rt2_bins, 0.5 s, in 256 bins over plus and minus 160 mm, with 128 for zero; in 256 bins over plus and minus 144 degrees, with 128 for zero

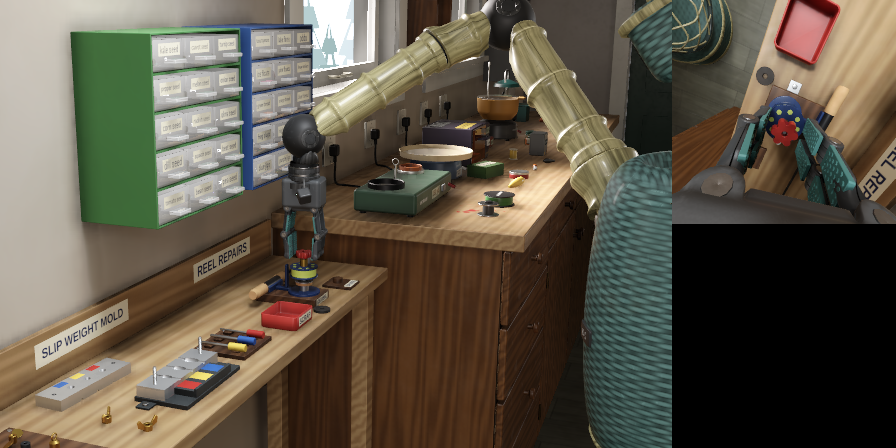R 691 -392 112, 0 -1 -100, 98 -21 0, 44. Camera 536 1450 606, 5 -97 -23, -100 -5 1

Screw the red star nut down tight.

0 128 128 128 128 128 128 255
